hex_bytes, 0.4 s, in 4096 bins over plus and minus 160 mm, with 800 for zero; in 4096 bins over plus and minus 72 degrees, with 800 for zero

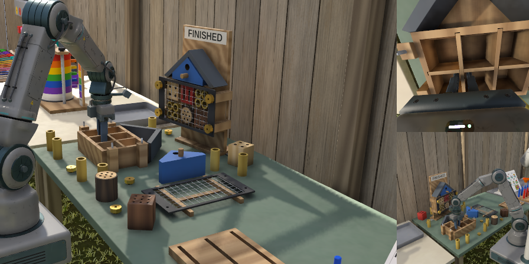R -304 538 1615, 0 100 0, 52 0 -85, 18. Base. Camera 597, 1 30 95, 100 -3 0

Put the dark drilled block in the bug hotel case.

7F580370B800800800D6C800800800
